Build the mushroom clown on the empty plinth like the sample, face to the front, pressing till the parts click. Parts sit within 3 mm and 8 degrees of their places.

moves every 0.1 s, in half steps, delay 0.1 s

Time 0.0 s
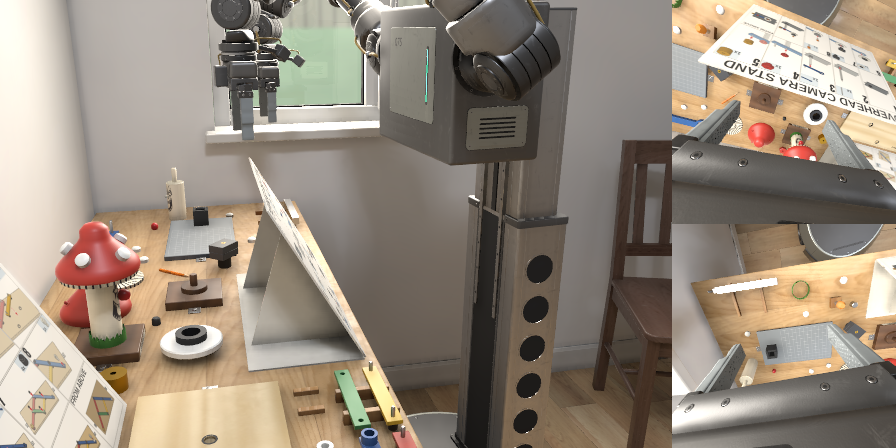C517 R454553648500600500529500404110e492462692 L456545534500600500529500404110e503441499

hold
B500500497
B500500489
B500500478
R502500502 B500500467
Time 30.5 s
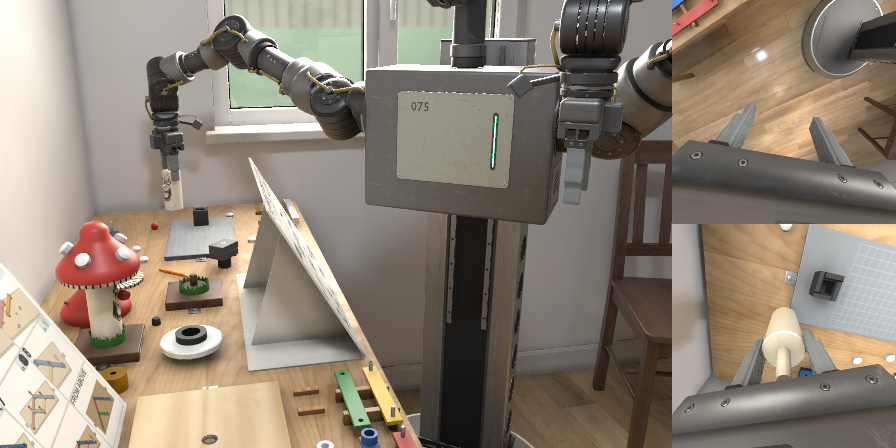C517 R384595665500600501566501424049e441503639 L580553451500600500545500589072e643473454

R524482383498408500500
R525486389498406500500
R527486393498406500500
R529488395498408498500
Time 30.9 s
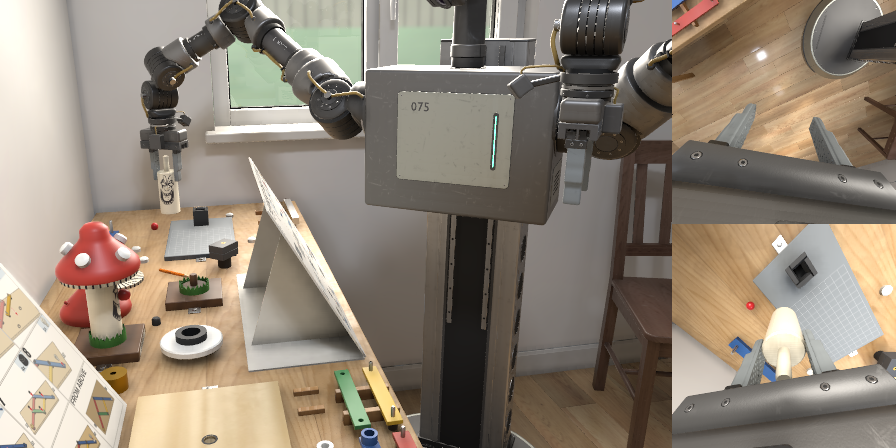C517 R389591639499600501599501484049e445489634 L580553451500600500545500589072e643473454

R529490395498406498500
R529490399498408500500
R531492401500408500500
R533492403500408500500
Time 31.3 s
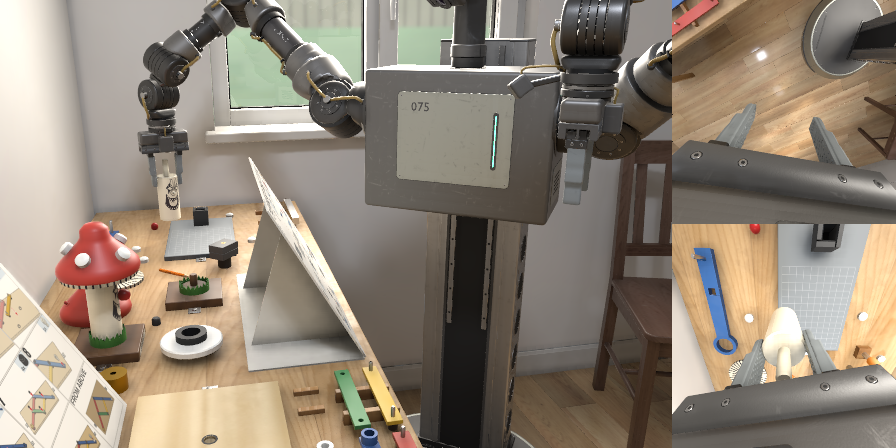C517 R395589616500600500586500551049e446480627 L580553451500600500545500589072e643473454

R533492401498408500500
R533492401498408500500
R535494404500408498500
R537494400500406498500e483496469
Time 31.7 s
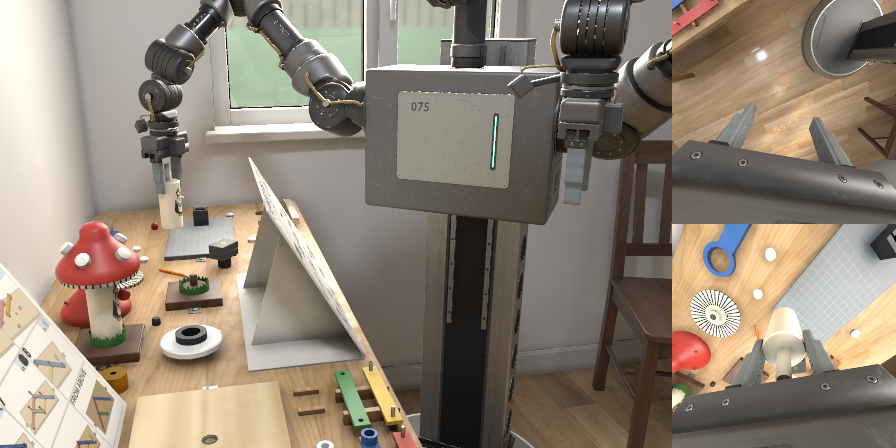C517 R402587595499600500533500594049e445475618 L580553451500600500545500589072e643473454

R539494400498408500500e479508481
R541496398498408500500e471516483
R543496394498408500500e466512462
R545498392500410498500
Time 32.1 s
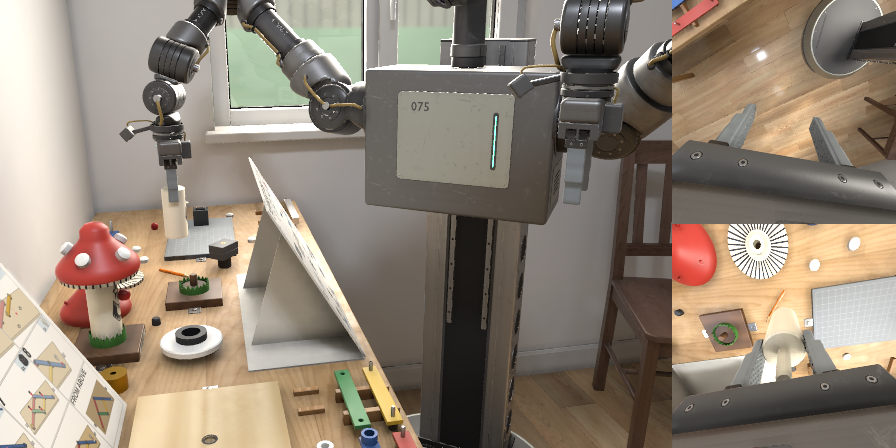C517 R409586576500600500472500596049e440475611 L580553451500600500545500589072e643473454

R549502390500412498500
R551506390498416500500
R547512406498428500500e465516430
R537520430498444498500e467524442
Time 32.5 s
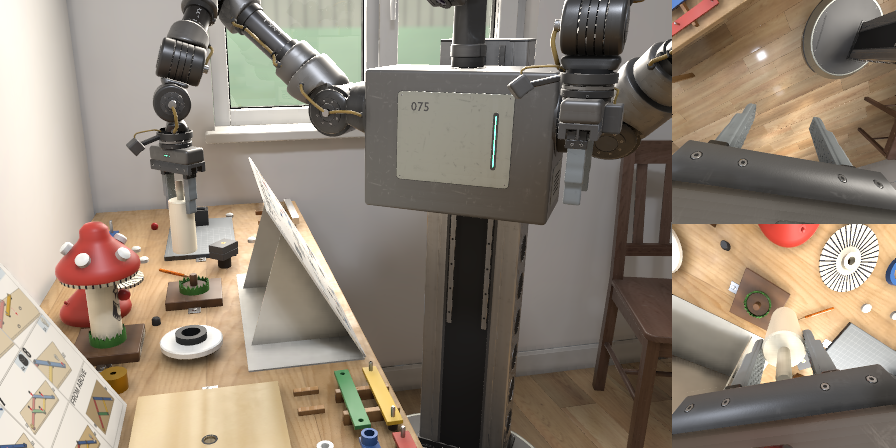C517 R421587550500600501414500551049e432475595 L580554451500600500545500589072e643473454

R522524457498464498500e474522461
R509520480498480500500
R502510494498490500500
hold
